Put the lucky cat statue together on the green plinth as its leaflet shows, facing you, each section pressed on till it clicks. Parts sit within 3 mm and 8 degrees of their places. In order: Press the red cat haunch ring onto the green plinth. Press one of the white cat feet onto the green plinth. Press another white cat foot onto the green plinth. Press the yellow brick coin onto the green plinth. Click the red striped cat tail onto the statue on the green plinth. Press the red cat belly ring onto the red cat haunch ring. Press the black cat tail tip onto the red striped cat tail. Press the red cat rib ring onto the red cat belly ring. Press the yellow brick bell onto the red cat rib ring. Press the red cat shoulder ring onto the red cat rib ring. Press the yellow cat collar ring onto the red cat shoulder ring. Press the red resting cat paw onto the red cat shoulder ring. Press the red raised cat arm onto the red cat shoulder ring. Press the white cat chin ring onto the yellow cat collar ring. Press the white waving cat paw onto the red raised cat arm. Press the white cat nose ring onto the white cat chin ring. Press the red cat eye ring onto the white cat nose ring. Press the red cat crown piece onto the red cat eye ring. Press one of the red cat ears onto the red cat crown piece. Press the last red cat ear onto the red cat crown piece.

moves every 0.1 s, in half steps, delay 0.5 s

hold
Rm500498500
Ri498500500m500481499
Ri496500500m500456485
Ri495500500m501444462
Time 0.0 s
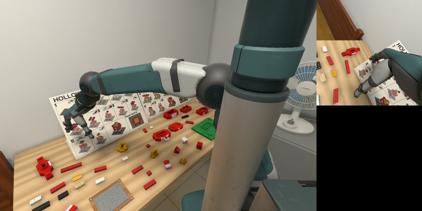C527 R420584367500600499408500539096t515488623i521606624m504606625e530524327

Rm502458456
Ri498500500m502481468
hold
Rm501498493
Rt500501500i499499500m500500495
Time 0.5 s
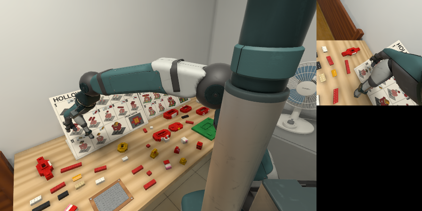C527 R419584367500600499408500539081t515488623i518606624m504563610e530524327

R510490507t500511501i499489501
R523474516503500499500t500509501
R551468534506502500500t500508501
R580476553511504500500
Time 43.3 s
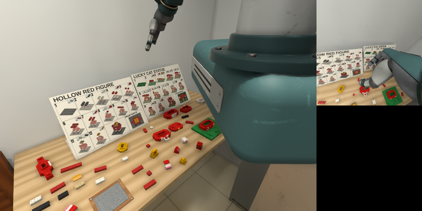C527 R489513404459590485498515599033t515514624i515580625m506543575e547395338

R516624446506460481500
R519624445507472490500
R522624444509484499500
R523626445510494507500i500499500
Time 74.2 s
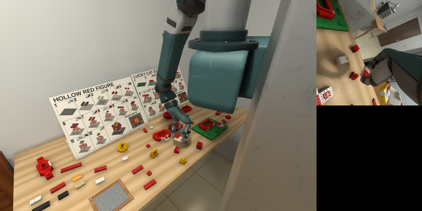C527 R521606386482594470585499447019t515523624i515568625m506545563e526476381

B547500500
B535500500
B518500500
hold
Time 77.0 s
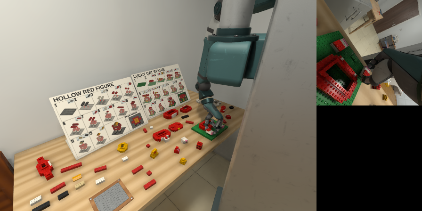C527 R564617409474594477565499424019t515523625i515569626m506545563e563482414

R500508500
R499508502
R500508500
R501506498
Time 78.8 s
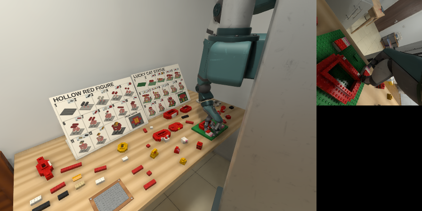C527 R564620409475595483563503422020t515523625i515569626m506545563e563483414

Rm500500506
R500500500i500500499m500500506
Ri500499500m500500505
Rm500499504
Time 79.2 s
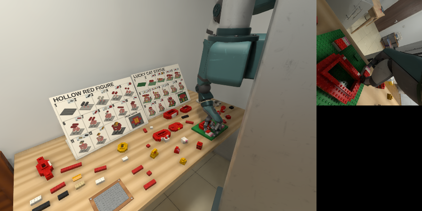C527 R563620409475595483563503422025t515519625i515574626m506545563e563483414

hold
Rm500500501
Rm500500501
hold
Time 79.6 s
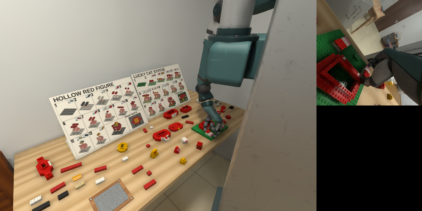C527 R564620409475595483563503422027t515519625i515576625m506544572e563483414

R500498500
R500488500t500498500
R500478500
R501472498t500500499
R499474502503500499500t500501500
R492480509513508495500
R483486519525516491500
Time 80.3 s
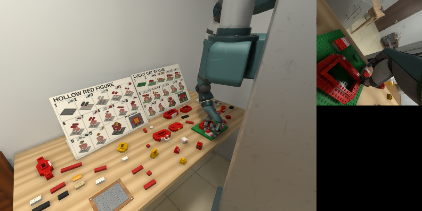C527 R563619409474595483563503422027t515518625i515576626m506543574e563482414

R480492522531522489500
R480498522530522491500
R487506516520516493500
R495514507
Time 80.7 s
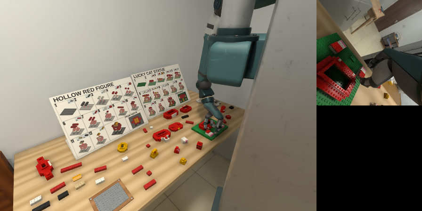C527 R563614410475596487561505421027t515518624i515576626m506543574e562476414

R499516502
R502514501
R502518501
R501520503
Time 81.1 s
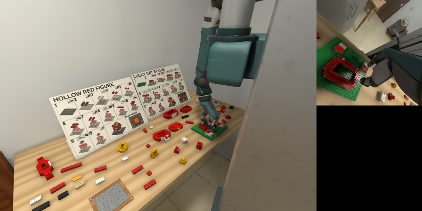C527 R559614415481598509551517415027t515518625i515575626m506543574e558471413

hold
Ri498504501
hold
Ri497505501
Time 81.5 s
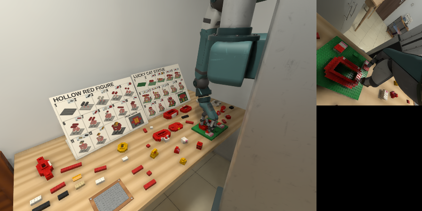C527 R559615414482598508550516415025t515518625i516573625m506543574e558473413

R506512507505498504500t500506500i498499501
R503486503506492507500i499498501
R496458498506484511500t500506500i499497501
R485448489508468517500t500504500i500495500
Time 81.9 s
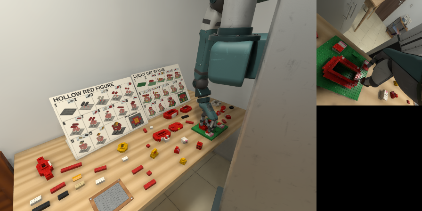C527 R559615414483598508550516415025t515518625i516572625m506543574e557473413

R473458482511454524500t501507499i501493499m500500499
R464474476512442527500t500501500i500498500m499500500
R462484477515438526500t500501500
R459490478515436526500m500500501
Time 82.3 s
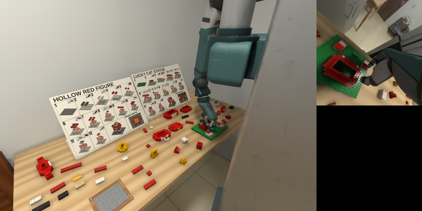C527 R557612414479597509554519418019t515523625i515571626m506543574e557468412

R459492478514436523500
R459494478515436521500
R459494478516434520500
R458496480516434518500
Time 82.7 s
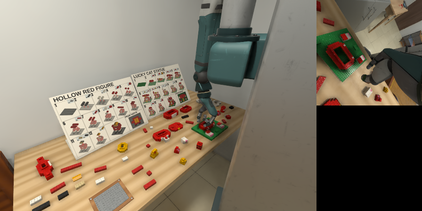C527 R550605410459591505575537446014t516527624i515567625m506543574e552459409

R457498479517434516500
R457498479517432516500
R455498479520432515500
R455500479521432513500
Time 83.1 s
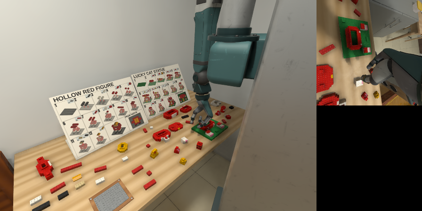C527 R540604405446584492584553488014t515527625i515568626m506543574e546456405

R453500478521432511500
R452500475522430509500
R450500474523430508500
R448500474525430508500
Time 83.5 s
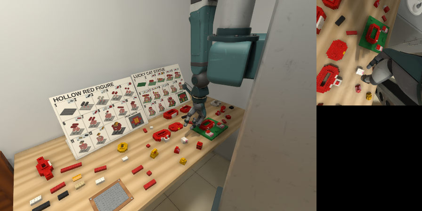C527 R531603400445580475572560534014t515527625i515568626m506543574e539455401

R446500475527430507500
R446502473527430507500
R445502470528430505500
R446504468531430504500
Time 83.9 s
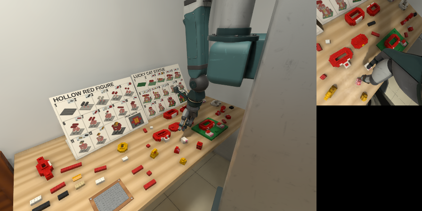C527 R522603395455581462541556572014t515527625i515568626m506543574e532457396

R446504468533430505500
R446508468534430506500
R447512467535432504500
R447516467535434504500
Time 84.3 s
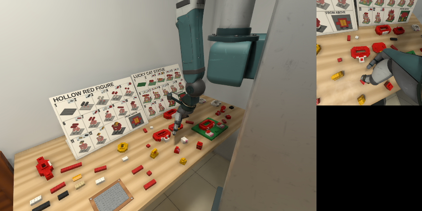C527 R512604389471587460497541591014t515527625i515568626m506543574e525459390

R450522468535440504500
R463534474529454504500
R475542481521468502500
R488530488510484502500
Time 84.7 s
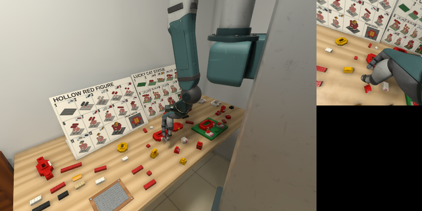C527 R502605384487595472451518585014t515527625i515568626m506543574e518463382

R494512493504494502500
R499500497
hold
hold
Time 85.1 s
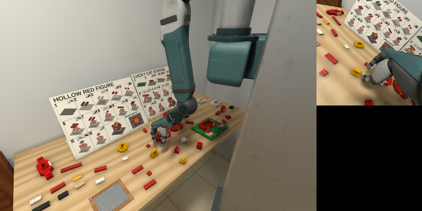C527 R494612380492599488424502566014t515527625i515568626m506543574e513472376

hold
R490504493500498500500
R479508487500494500500
R481518488
R490526493t500501500i500498500
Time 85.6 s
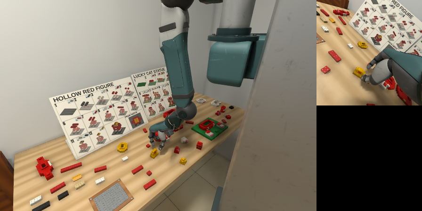C527 R494613379492599490423500563014t515527625i515568626m506543574e512474375

R496528498t500505499i501495499m500500499
R501522498t500503500i500496500m500501500
R498512499t500504499i500496499m500500499
Rt500499500i500501500m500500501
R500500500t499500500i499500500
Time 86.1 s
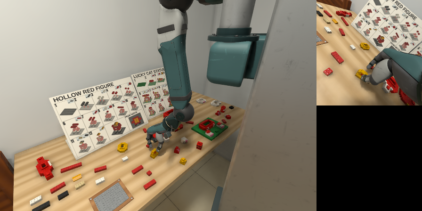C527 R491616377492599490421500561014t515527625i515568626m506543574e511477373

Rt499503501i500497501
Ri500496500
Rt500505500i501494500
Rt500506500i501494500
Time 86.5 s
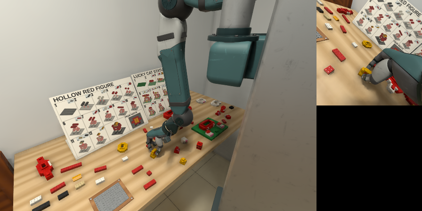C527 R490620377492599489421500561008t516531624i515563625m506544574e511480372

Rt500506500
Rt500502499i500498499m500500499
Rt501504498i501496498m500500497
hold
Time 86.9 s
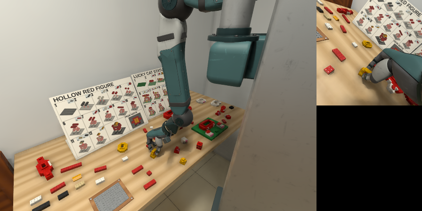C527 R490620377492599489421500561004t515533625i516560625m506543575e511480372

Rt501507499i501493499m500500497
Rm500500497
hold
R500500500503496499500
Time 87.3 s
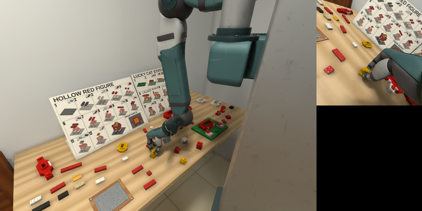C527 R490620377492599489421500561002t515535625i516558626m506543574e511480372

R499502497512480492500
R496502494523462486500m500500499
R497502492530450485500
R497502492535446484500
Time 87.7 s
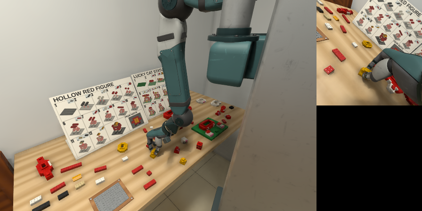C527 R490620377492599489421500561001t515535625i516558626m506544570e511480372

R499504491539444486500
R502504490541444491500
R504506491544444495500
R504506491545448497500
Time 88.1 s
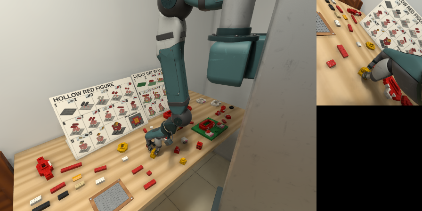C527 R490620377500600502409499542001t516535625i516558626m507544569e510480371

R504506491540454502500
R505506493535464504500
R503504497523478503500
hold
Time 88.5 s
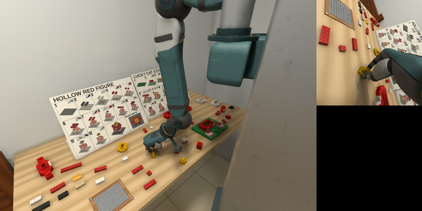C527 R490620376500595531400499503000t516535625i516558626m507544569e509482367

hold
hold
R502486501t500510497i502490497m500500499
R507472503497504501500t500513495i502487495m500500497
